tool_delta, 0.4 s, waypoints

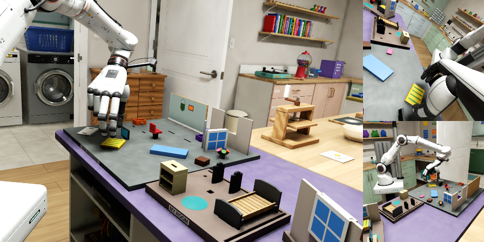R -186 299 957, 1 100 -2, -10 -2 -99, 86, tips 21 13 177, 34 120 178, 9 120 178, -14 57 93, -30 56 84. Base. Camera 378, 2 26 96, 100 -10 0

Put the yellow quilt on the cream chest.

R495496516501500501501t500500500i500500500m500500500r500500500l500500500 B500500500
